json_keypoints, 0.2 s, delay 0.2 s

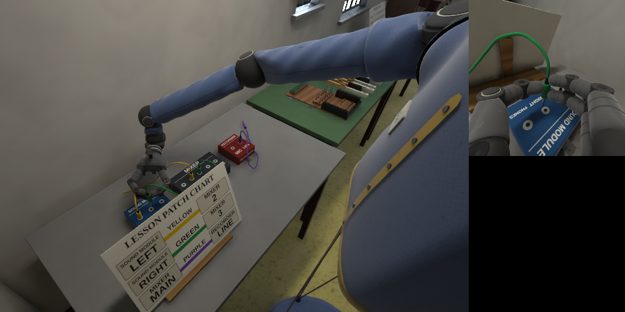R 758 -19 902, -46 87 -19, 88 47 1, 6, tips 0 -16 159, 15 12 160, -15 12 161. Base. Camera 272 409 1665, 27 -67 -69, -91 -40 4
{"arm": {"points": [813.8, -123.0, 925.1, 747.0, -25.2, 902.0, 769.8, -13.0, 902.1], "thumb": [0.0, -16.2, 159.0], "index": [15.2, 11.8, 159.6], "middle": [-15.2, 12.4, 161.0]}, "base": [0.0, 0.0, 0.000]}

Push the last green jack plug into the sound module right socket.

{"arm": {"points": [813.6, -122.0, 920.7, 750.0, -22.5, 897.7, 767.6, -13.0, 898.4], "thumb": [0.0, -2.2, 150.0], "index": [15.2, 2.3, 154.1], "middle": [-15.2, -1.1, 153.5]}, "base": [0.0, -0.1, -0.001]}
